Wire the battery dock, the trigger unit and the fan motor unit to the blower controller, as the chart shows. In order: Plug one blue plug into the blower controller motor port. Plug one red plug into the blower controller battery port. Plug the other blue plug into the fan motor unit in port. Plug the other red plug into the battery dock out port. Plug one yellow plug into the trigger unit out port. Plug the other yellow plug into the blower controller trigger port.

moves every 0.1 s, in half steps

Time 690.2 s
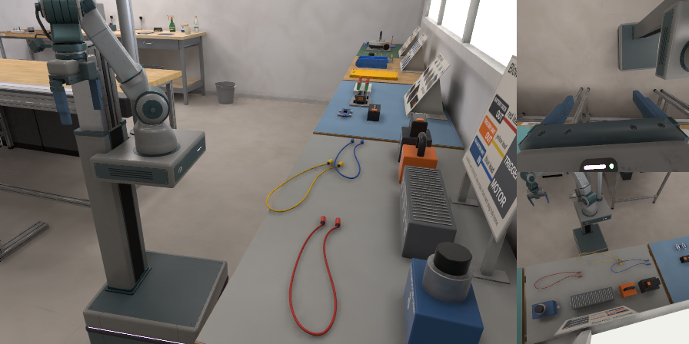C525 R399563465500600500520500598110e369501547

hold
B503500498
B512500494
B526500487
B539499479
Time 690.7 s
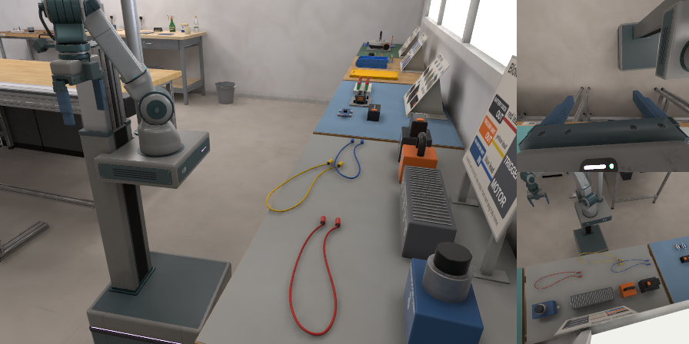C525 R403563463500600500522500598110e373501547

B550499473
R500500500 B559498469
B566498467
B570498464
B570498465
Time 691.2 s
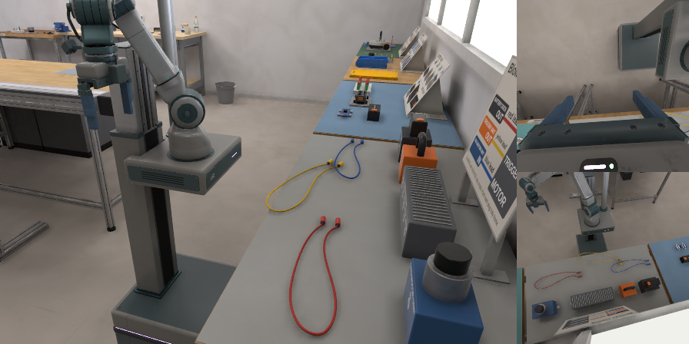C525 R419563456500600500531500595110e399501542

B568498465
B563498466
B557498471
B547499476
B536499483
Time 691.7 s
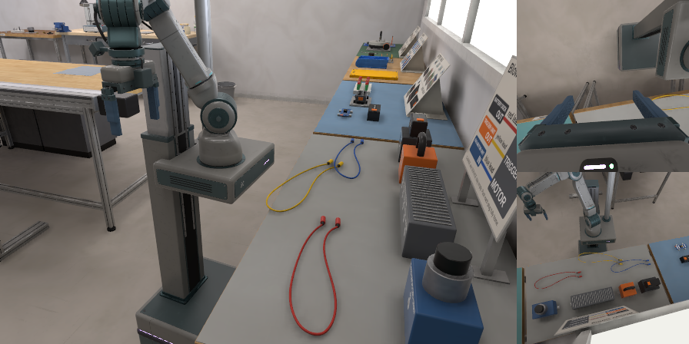C525 R436563446500600500542500591110e425501534

R498500501 B522499489
R498500501
hold
hold
hold
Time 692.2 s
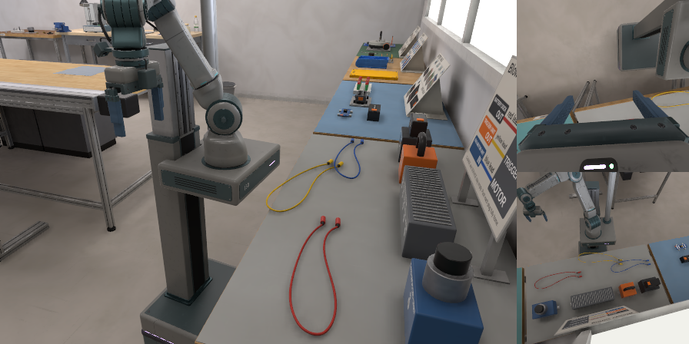C525 R438563444500600500543500590110e429501532

hold
hold
R502500503500500500495 B500500500
R514504515500494500500
R530506530499488498493
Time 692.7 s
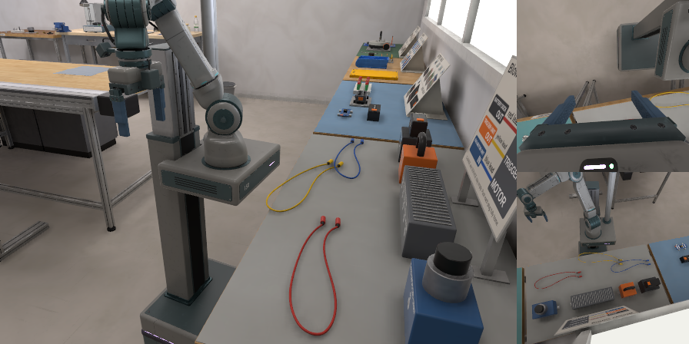C525 R439564445500600500542500591105e430501533

R552510554498482497500
R569516570499478496495
R581520582499476496500
R583520585499476496495e497502568
R586518588499476496500e507500568
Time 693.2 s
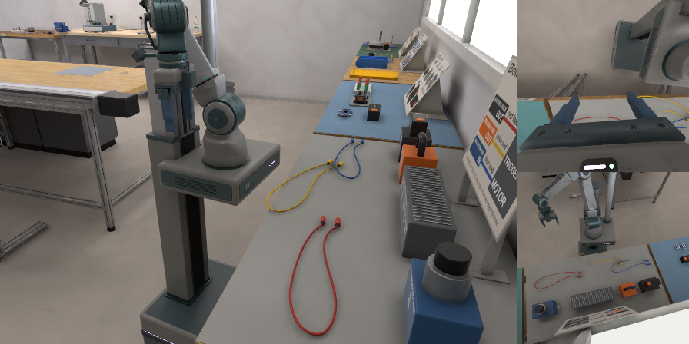C525 R457568464503600499523501597089e430500548

R587518590501476494494e521496567
R587520587501476494500e528496566
R586520585501476494495e532498564
R587520587501476494500e530502562
R587520590501474494495e529504561
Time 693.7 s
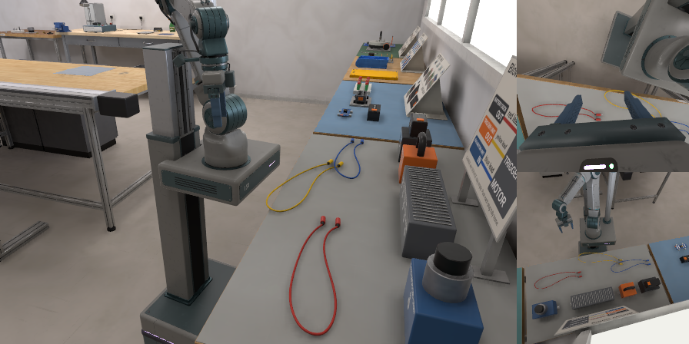C525 R478573486506600500503500600073e437500564

R586520588501476494500e528504559
R586520588501476494495e528504556
R583520585501476494500e528506549
R561514559501482494500e517506532
R529504528
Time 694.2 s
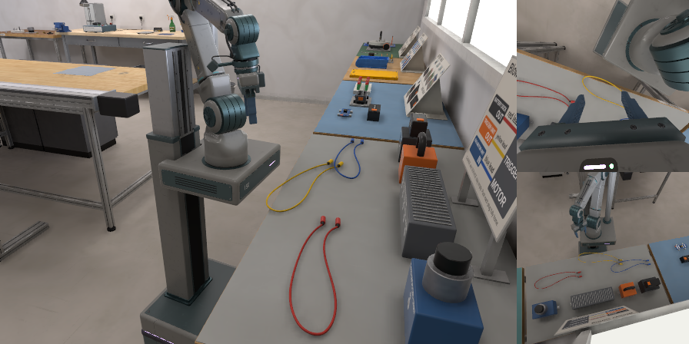C525 R496578505509600501485501599068e444501577

hold
R500498500502500499500
hold
hold
R522502499502494499497
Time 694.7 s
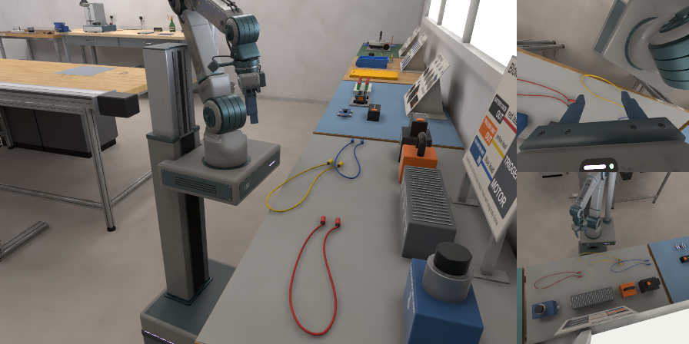C525 R496578505510600502485500599068e444501577

R544504499500488497493
R578510500500484497500
R598514506500480497496
R614516513500478497500
R620518521501478494497
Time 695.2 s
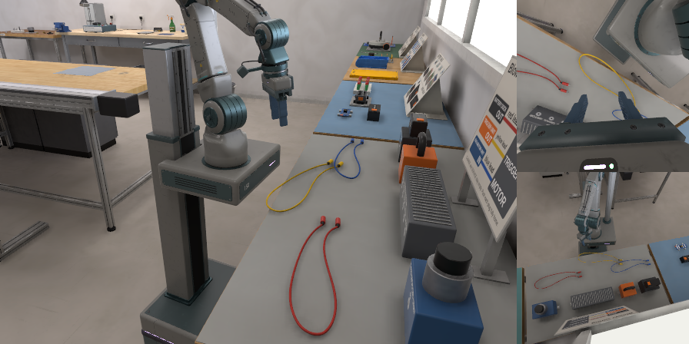C525 R518581507511599504469500595054e450495565

R617520534501478494500
R613520542501478494496
R609522553502478496500
R606522559504478495497
R599524570504478495500
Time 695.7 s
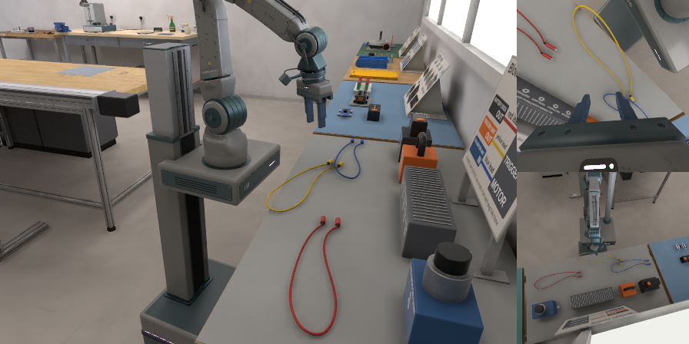C525 R545586519513599508452499588047e464490551

R594522576502478493496
R586522585501478494500
R582524591502478496496
R576524595502478496500
R571524599504478495497
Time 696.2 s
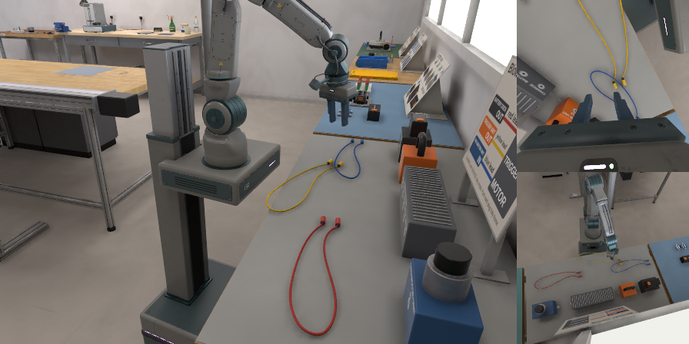C525 R565593541514598512436500577036e480490543

R562524604504478495500
R559524606505478496496
R556524608503478498500
R554524610503478498497
R550526611502478496500
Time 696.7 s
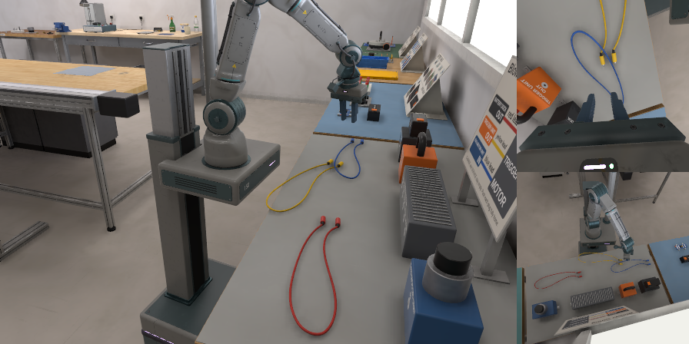C525 R579599568514598517423500564029e497493540

R549526609504478495500
R549528609505478496500
R550528608503478498500
R549532606503478498500
R547534607503478498500
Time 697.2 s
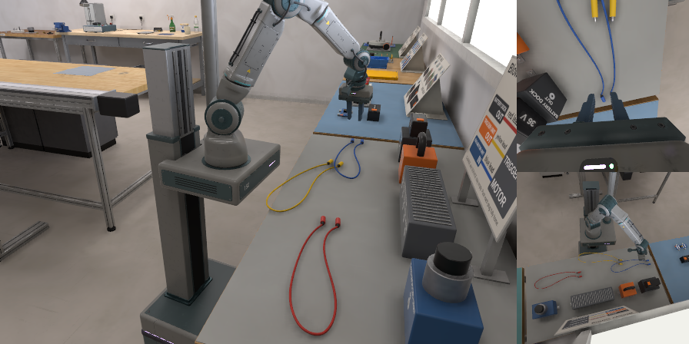C525 R591606595512597522412500548029e518500544

R547540603505478496500
R545544601505478496500
R540552588503478498500
R532554571503480498500
R520550543504484499500
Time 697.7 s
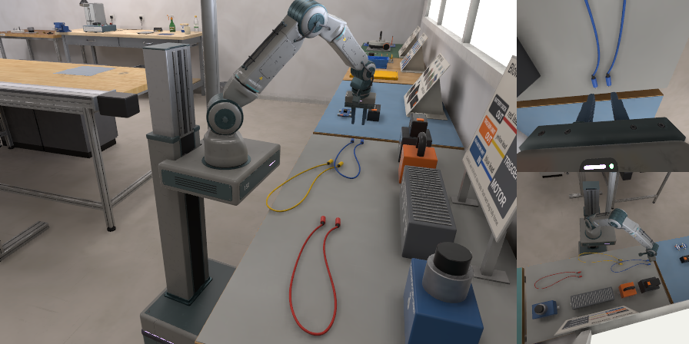C525 R600617615509596526405500533029e536514553

R510538520503488498500
R504520505
R500508500502498499500
R499500498
hold
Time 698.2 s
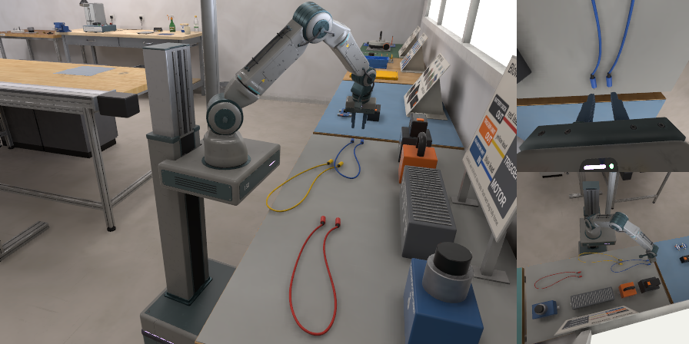C525 R602622618508596529404500527029e540518553

hold
R489514506497498500500
R480532510496498501500
R480558513494498502500
R486572508494498502500
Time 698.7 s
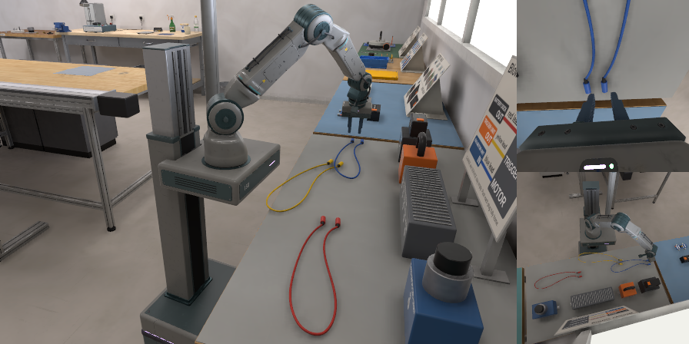C525 R598630620507596526403500526029e541519556

R492566503
R496548501498498501500
R500524500
hold
R500500500
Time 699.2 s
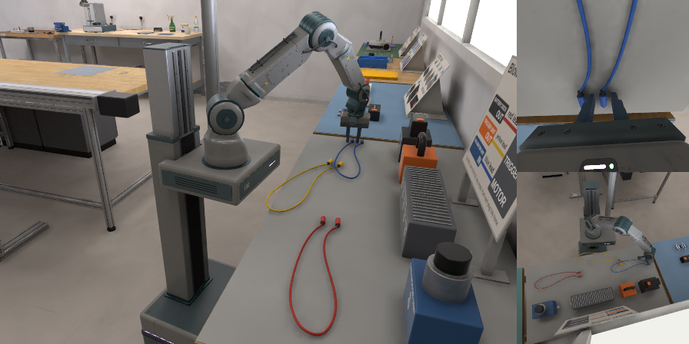C525 R598639620506597525403500525029e546525559

R499500498500500500471
hold
R500500500
hold
hold
hold
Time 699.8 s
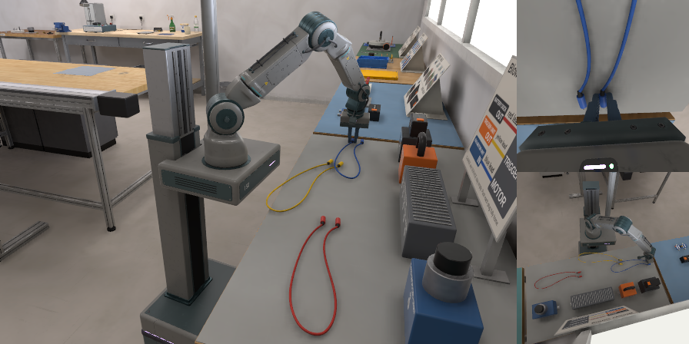C525 R598639620506597525403500525013e546525559

hold
R499480498
R498458491500504500500
R494430476500510500500
R492414460500518500500
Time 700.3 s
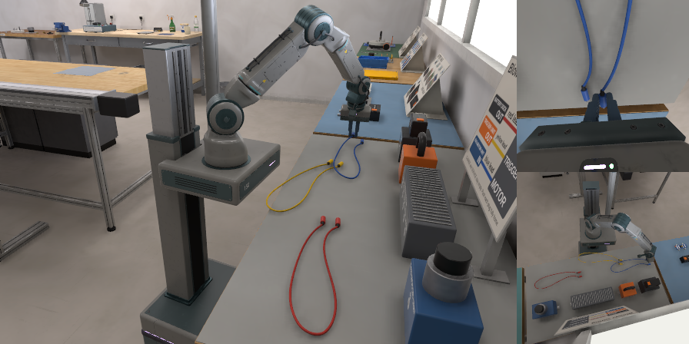C525 R597632618507597524404500528013e542520557

R490406442500522500500
R485410428500524500500
R484420417500526500500
R482426411500526500500
R482432405501526502500
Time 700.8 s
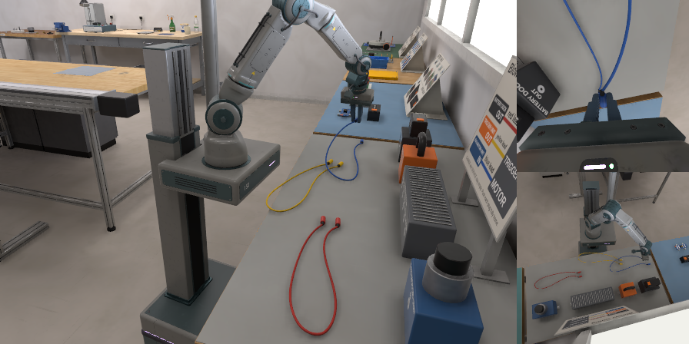C525 R594608598513597522413500549013e525505547

R481436403501524502500
R481440401500524500500
R480444399500526500500
R481446396500526500500
R481450393500526500500
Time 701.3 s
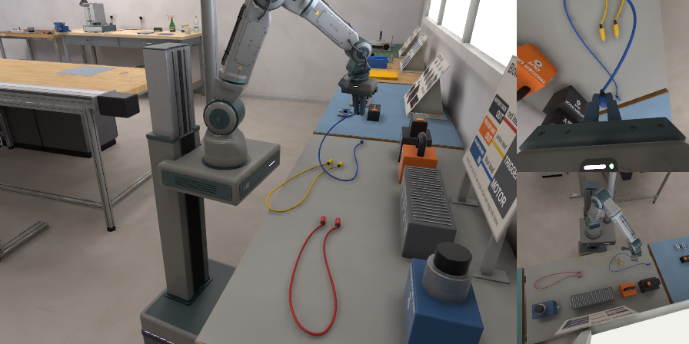C525 R589594573518596520426500567013e506495540

R480452392500526500500
R480456392500526500500
R479462390500524500500
R479466390498524501500
R479472387500526500500
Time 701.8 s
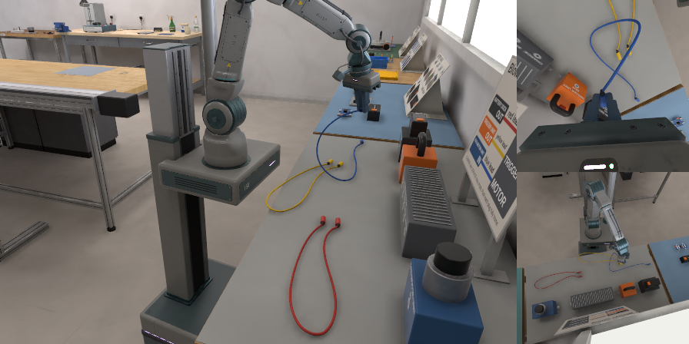C525 R584584546522596516442500582013e492491539

R479478385500526500500
R478486383500526500500
R479492385498526501500
R479500385500526500500
R481508383500526500500
